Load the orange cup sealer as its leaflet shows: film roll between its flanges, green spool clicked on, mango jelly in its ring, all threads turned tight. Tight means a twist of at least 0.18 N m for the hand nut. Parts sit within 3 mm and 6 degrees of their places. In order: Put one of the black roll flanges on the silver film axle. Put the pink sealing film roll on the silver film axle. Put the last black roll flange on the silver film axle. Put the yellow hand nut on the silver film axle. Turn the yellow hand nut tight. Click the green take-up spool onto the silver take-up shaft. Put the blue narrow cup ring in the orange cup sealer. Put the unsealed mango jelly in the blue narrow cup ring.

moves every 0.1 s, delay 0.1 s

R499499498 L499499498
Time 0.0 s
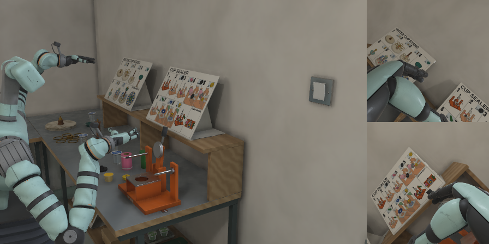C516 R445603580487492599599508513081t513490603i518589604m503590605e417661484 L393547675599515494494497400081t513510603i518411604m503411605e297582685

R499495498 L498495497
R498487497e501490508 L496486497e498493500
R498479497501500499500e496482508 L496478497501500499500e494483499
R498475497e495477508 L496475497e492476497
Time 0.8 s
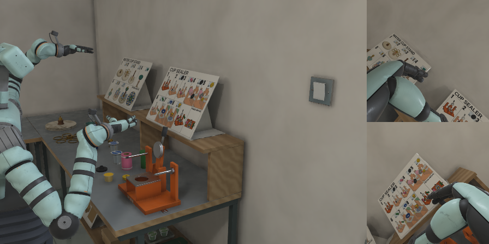C516 R445590580487492599599508514081t513490603i518589604m503590605e412649485 L392534675599514494494497400081t513510603i518411604m503411605e292566682

L501500499
hold
hold
hold
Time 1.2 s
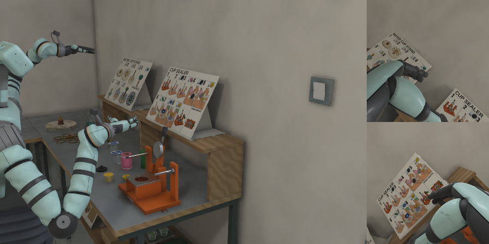C516 R445591580487492599599508514081t513490603i518589604m503590605e412649485 L393535675599515494494496400081t513510603i518411604m503411605e292566682

B500503501
B499512503
L498500500 B498524506
B497535509
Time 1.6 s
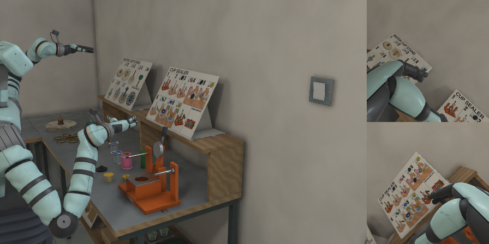C516 R443591584486491599599508515081t513490603i518589604m503590605e410649491 L390534679599515495495497400081t513510603i518411604m503411605e289567686

B496545512
B496553514
B495558515
R501500497 B495562516
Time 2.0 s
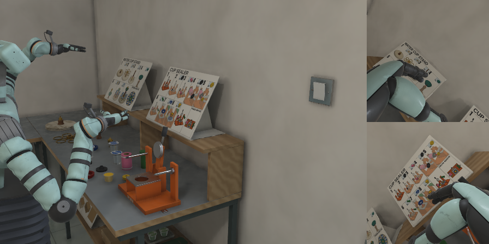C516 R427591614481492598598508519081t513490603i518589604m503590605e401649514 L370535707599514500500496400081t513510603i518411604m503411605e272567704

B495564516
B495562516
B495558515
B495552514
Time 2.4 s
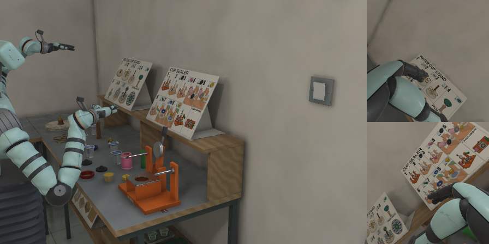C516 R412591638477492597597508523081t513490603i518589604m503590605e390649542 L350534728599514504504497400081t513510603i518411604m503411605e251567725

B496545512
B498536509
B499524506
B499512503
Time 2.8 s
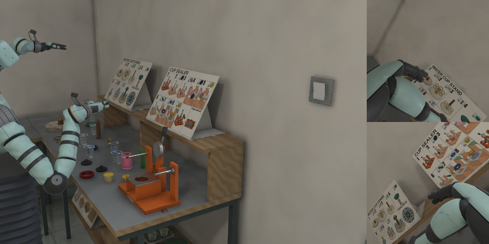C516 R402591658474492596596508526081t513490603i518589604m503590605e382649559 L337536746599514507507496400081t513510603i518411604m503411605e238567737

hold
hold
hold
hold
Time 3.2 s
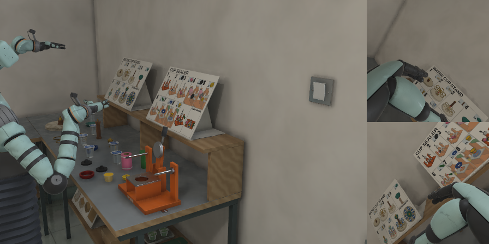C516 R402591655474491596596508526081t513490603i518589604m503590605e382649559 L338534743599515507507497400081t513510603i518411604m503411605e237567738

hold
hold
hold
hold
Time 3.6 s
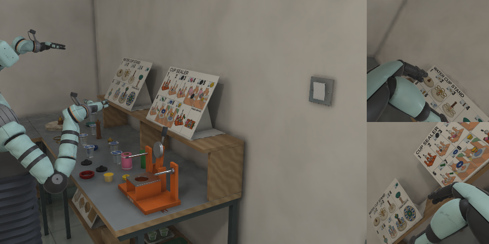C516 R402591656474492596596508526081t513490603i518589604m503590605e382649560 L337535745599514507507496400081t513510603i518411604m503411605e237567738

hold
hold
R499500500499499498500t500505501i500495501m500495500
R499502501497497496500
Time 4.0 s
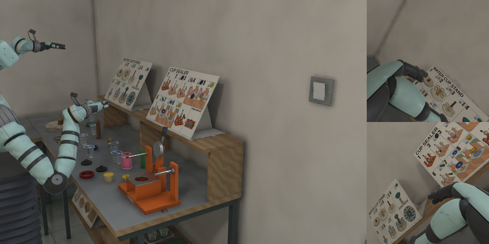C516 R402591656474493596596507527081t513491604i518587605m503588605e382649559 L337535744599515507507496400081t513510603i518411604m503411605e237567738

R499505502494495493500i500495501m500495500
R500508502492493490500t500503500i500499500m500499500
R501509502491491489500t500510501i500494501m500498500
R500509502491491488500t500502500i500498500m500498500
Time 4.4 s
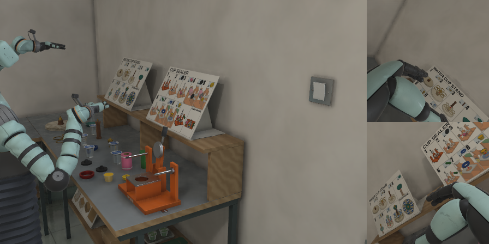C516 R402596658464507593593497536073t513498605i518582606m503584605e387642553 L337535744599514507507496400081t513510603i518411604m503411605e237567738

R499508503491491488500t500506501i500496501m500497500
R499508504490491488500t500497499i500502499
R500509504490491487500m500499500
R500510504490491488500i500502499
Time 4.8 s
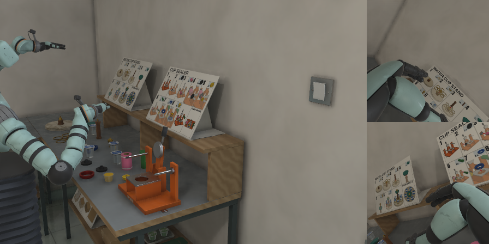C516 R401601660455528585585486550070t513499604i518581605m503582605e392632548 L337535744599514507507496400081t513510603i518411604m503411605e237567738

R499510504490491488500t500498500
R499511504490491487500
R499512504490491488500
R498514504490491488500
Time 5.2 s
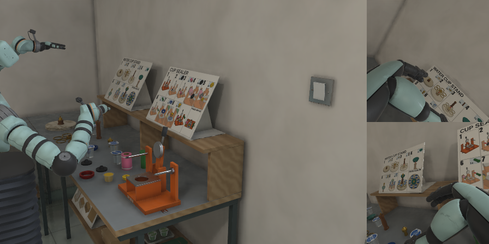C516 R401607661451549572574479564072t513497604i518582605m503582605e397624549 L337535744599515507507496400081t513510603i518411604m503411605e237567738

R498516504490491488500e506495508
R499518504490491487500
R498519505490491487500
R498521505490492488500
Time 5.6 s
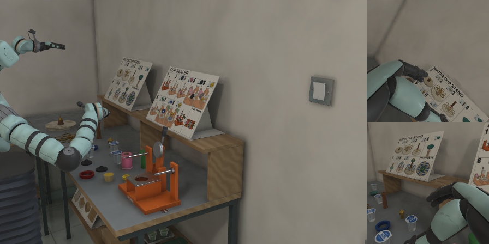C516 R400618664454570555557476578072t513497604i518582605m503582605e399622552 L337535744599515507507496400081t513510603i518411604m503411605e237567738

R498523504491491488500
R498525504491491488500
R498527505490492488500
R498528505490491487500
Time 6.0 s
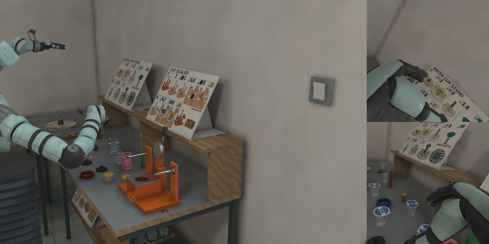C516 R400629665461583541544478587072t513497604i518582605m503582605e401622557 L337535744599515507507496400081t513510603i518411604m503411605e237567738

R498529505490491487500
R497530504490492488500
R497530504490491488500
R497531504490491487500
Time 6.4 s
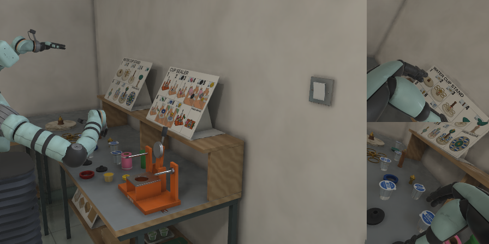C516 R399644667474594523527484595072t513497604i518582605m503582605e401623563 L337535744599515507507496400081t513510603i518411604m503411605e237567738

R498532505491491487500
R498531505491491488500
R497529504491492488500
R497527504492493489500e497509516
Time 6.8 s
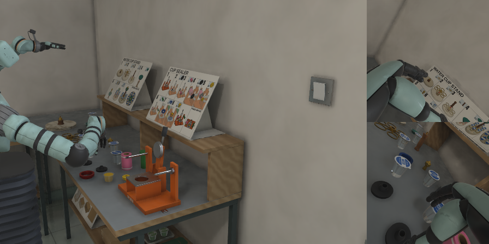C516 R399660669493600505510495599072t513497604i518582605m503582605e401626570 L337535744599515507507496400081t513510603i518411604m503411605e237567738

R498520503494495492500e497508513
R498511501496497495500e498504508
R498504499498498497500
R500500499
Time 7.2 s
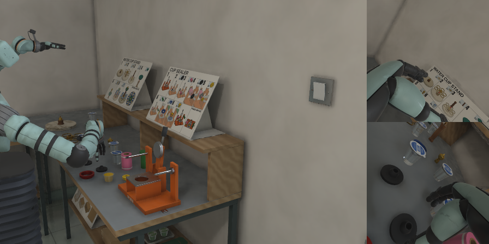C516 R399665670500600500505500600072t513497604i518582605m503582605e400628574 L337535744599514507507496400081t513510603i518411604m503411605e237567738

hold
hold
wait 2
R499498498
R499497498
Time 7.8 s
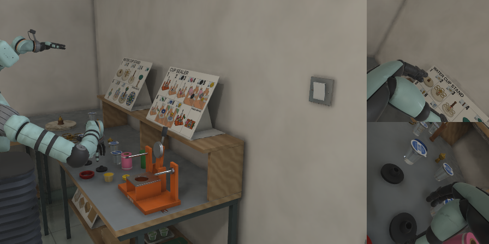C516 R399665670500600500505500600072t513497604i518582605m503582605e400628573 L337535744599515507507496400081t513510603i518411604m503411605e237567738

hold
hold
hold
R500502499
R500507499
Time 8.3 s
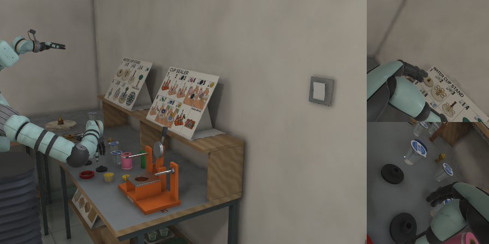C516 R399665670500600500505500600072t513497604i518582605m503582605e400628573 L337535744599514507507496400081t513510603i518411604m503411605e237567738

R501514500
R502520500
R501523499
R500521499
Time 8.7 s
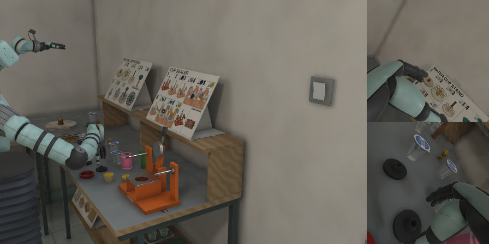C516 R400673670500600500505500600072t513497604i518582605m503582605e397632574 L337535744599515507507496400081t513510603i518411604m503411605e237567738

R500517499
R499512499500501499500
R499507499
R500503499500500500500
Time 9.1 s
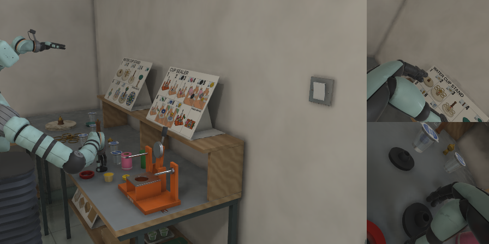C516 R400681670500600500506500600072t513497604i518582605m503582605e395635574 L337535744599515507507496400081t513510603i518411604m503411605e237567738

R500501499
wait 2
Rt500503500i500496500m500497500
Rt500505500i500494500m500495500
Rt500505500i500494500
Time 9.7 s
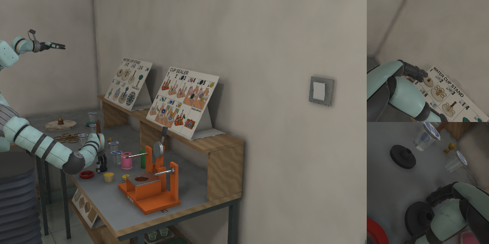C516 R400681670500600500505500600067t513499604i518578605m503580605e395635574 L337535744599515507507496400081t513510603i518411604m503411605e237567738

Rt500505500i500494500m500494500
Rt500505500i500494500m500495500
Rt500505500i500494500m500495500
Rt500505500i500494500m500495500
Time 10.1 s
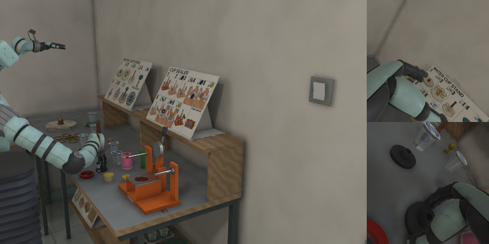C516 R400681670500600500505500600057t513504604i518572605m504576605e395635574 L337535744599514507507496400081t513510603i518411604m503411605e237567738

Rt499500500i500500501m500495500
Rm500495500
Rm500495501
Ri500501499m500495500
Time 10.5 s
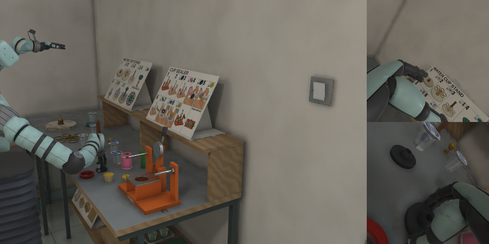C516 R400681670500600500505500600054t512504604i518571606m504571605e395635574 L337535744599514507507496400081t513510603i518411604m503411605e237567738

Rt501505500i500500499m500499500
Rt501513500i500495500m500498500
Rt501520499i500490500m500496500
Rt501520498i500490499m500494499
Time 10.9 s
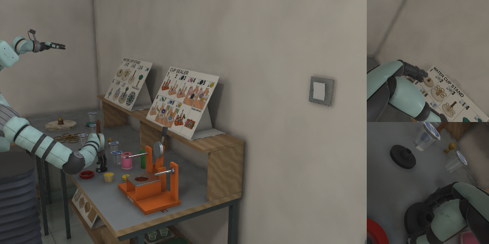C516 R400681670500600500505500600051t513506605i518571606m503570605e395635574 L337535744599514507507496400081t513510603i518411604m503411605e237567738

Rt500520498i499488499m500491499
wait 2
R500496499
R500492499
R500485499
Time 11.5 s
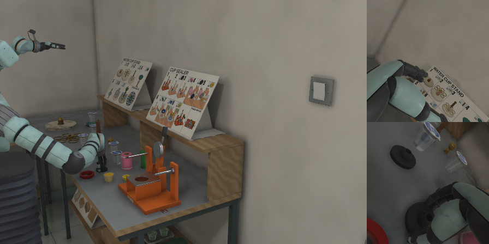C516 R400680670500600500505500600050t513507605i518570605m503570605e396635574 L337535744599515507507496400081t513510603i518411604m503411605e237567738

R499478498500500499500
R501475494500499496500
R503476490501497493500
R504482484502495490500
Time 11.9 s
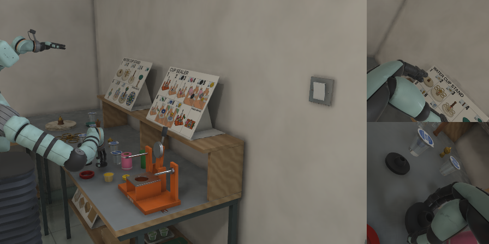C516 R401670668506600501503499600050t513507605i517570605m503570606e398630571 L337535744599514507507496400081t513510603i518411604m503411605e237567738

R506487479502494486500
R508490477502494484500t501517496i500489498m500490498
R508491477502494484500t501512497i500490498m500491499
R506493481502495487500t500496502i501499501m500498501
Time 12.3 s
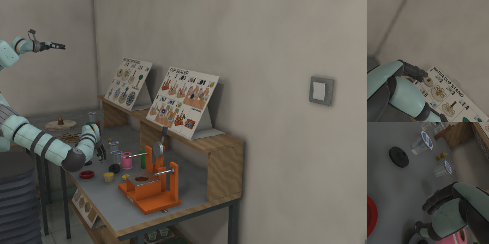C516 R404666660526596506495496600015t513529602i517555604m503558604e398628560 L337535744599514507507496400081t513510603i518411604m503411605e237568738

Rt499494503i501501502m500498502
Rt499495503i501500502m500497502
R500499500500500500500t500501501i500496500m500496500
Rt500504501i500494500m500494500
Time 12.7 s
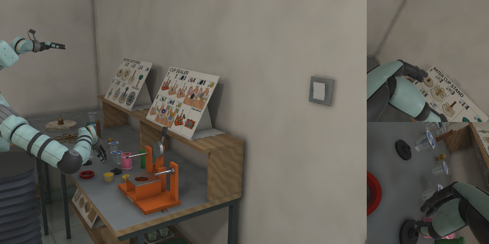C516 R406665657533594508491494599014t513526605i518553606m503554606e398628558 L337535744599515507507496400081t513510603i518411604m503411605e237567738

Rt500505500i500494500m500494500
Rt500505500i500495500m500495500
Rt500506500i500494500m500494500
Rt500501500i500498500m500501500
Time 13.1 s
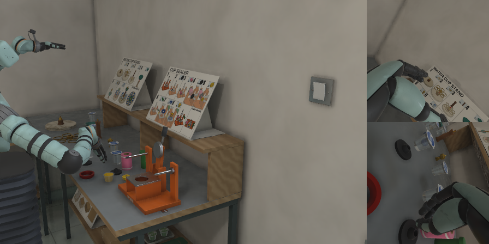C516 R406665657533594508491494599004t513531605i518547606m503548606e398628558 L337535744599515507507496400081t513510603i518411604m503411605e237567738

R501499499500499501500t500492500i500509500m500508500
R504498500499498503500t500485500i500516500m500514500
R509498502498496507500t500481500i500519500m500515500
R514498503497494510500t500481500i500519500m500516500
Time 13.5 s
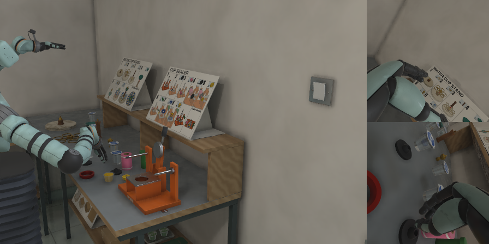C516 R408665658528596507488496599027t513520605i518559606m503559606e399625559 L337535744599514507507496400081t513510603i518411604m503411605e237567738

R518498504496493511500t500481499i500518499m500518499
R520498504496492512500t500483499i500516499m500518499
R519498504496492512500
R517497504497493511500m500506500
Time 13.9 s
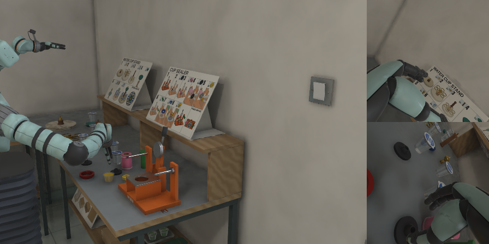C516 R415665660512599503478499598065t513501605i518578605m503578605e403619566 L337535744599515507507496400081t513510603i518411604m503411605e237567738

R513497503498495509500
R508498501498497506500
hold
R500498499
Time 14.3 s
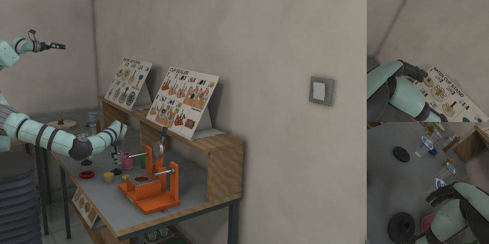C516 R420665661500600500471500596071t513497604i518581605m503582605e404619571 L337535744599515507507496400081t513510603i518411604m503411605e237567738

R500498499500500500500
hold
hold
R499503499
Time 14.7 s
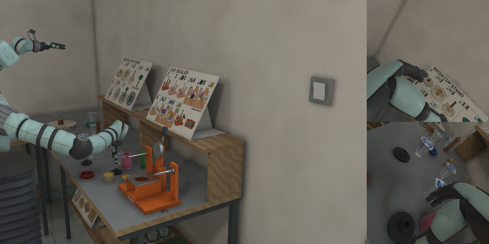C516 R420665661500600500471500596072t513497604i518581605m503582605e404618571 L337535744599514507507496400081t513510603i518411604m503411605e237567738

R499508499
R499515499
R499520499
R499522499
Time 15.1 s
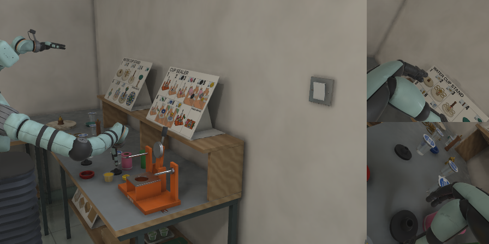C516 R420670661500600500471500596072t513497604i518581605m503582605e403622572 L337535744599515507507496400081t513510603i518411604m503411605e237567738

R499521499
R499518499
R499512499
R499507499
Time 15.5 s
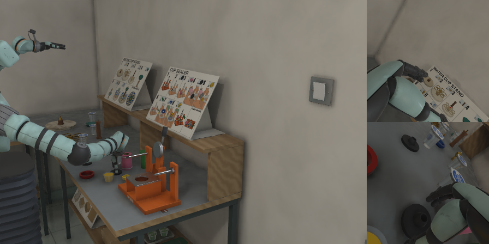C516 R420680661500600500471500596072t513497604i518581605m503582605e401626573 L337535744599515507507496400081t513510603i518411604m503411605e237567738

R499504499
hold
hold
Rt500505500i500496500m500497500
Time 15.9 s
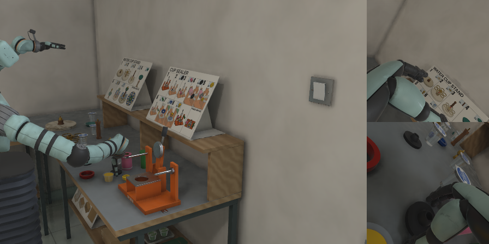C516 R420681661500600500471500596070t513498604i518580605m503581605e400627573 L337535744599514507507496400081t513510603i518411604m503411605e237567738

Rt500507500i500494500m500495500
Ri500493500
R500499499t500506500i500493500m500494500
Rt500506500i500493500m500494500
Rt500506500i500494500
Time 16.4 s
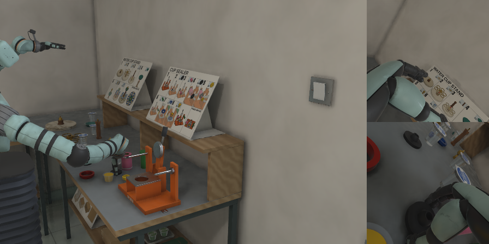C516 R420681661500600500471500596057t513505604i518572605m503577605e400627573 L337535744599514507507496400081t513510603i518411604m503411605e237567738

Rt500501500i500499500m500495500
Rm500495500
Rm500495500
Rm500495500
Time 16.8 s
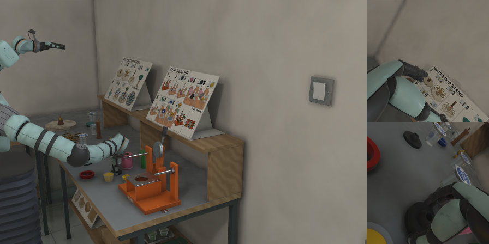C516 R420681661500600500471500596054t513505604i518572605m503572605e400627573 L337535744599514507507496400081t513510603i518411604m503411605e237567738

Rt500505500i500497500m500499500
Rt500513500i499492500m500498500
Rt501520499i499488500m500496500
Rt501521498i499487499m500494500
